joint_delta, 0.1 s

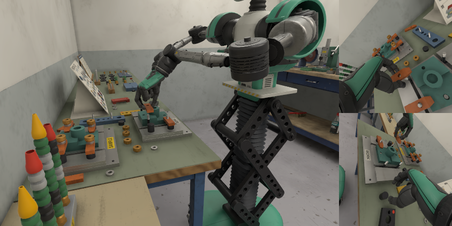R joints 49 94 -70 119 108 -34 -41, 378 -300 95, 4 4 -100, 63 77 6, 38, tips 15 20 125, 24 73 126, 6 74 125, -10 40 66, -22 39 60. L joints 76 26 -86 105 39 -84 79, 482 -11 132, 0 1 -100, -100 2 0, 21, tips 15 -30 124, 24 -66 125, 6 -66 125, -10 -43 56, -22 -42 50. Torso joints 344. Base. Camera 650 775 381, -29 -90 -33, -95 32 -1

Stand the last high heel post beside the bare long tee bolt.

R482484484478508523464501t500500500i500500500m500500500r500500500l500500500 L500502500503500500500486t501484495i499509498m499506498r500500500l500500500 B500500500
